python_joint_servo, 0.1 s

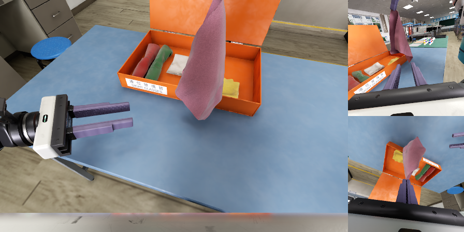R joints 145 22 -101 101 -72 88 -105, 455 -78 379, 54 -8 -84, 4 100 -8, 2. L joints 61 86 -90 130 0 25 -117, 365 113 148, 31 -94 -18, -95 -31 0, 37. Torso joints 302. Base. Head 0 55. Camera 142 0 460, 57 0 -82, 0 -100 0
right.servo_j([2.532, 0.390, -1.771, 1.758, -1.251, 1.544, -1.839])
right.gripper.move(0.002)
left.servo_j([1.056, 1.501, -1.568, 2.270, -0.007, 0.441, -2.048])
left.gripper.move(0.037)
torso.move(0.302)
base.move(0.000, 0.000, 0.000)
head.move(-0.001, 0.959)

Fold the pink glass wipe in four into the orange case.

right.servo_j([2.518, 0.463, -1.746, 1.832, -1.289, 1.477, -1.887])
right.gripper.move(0.000)
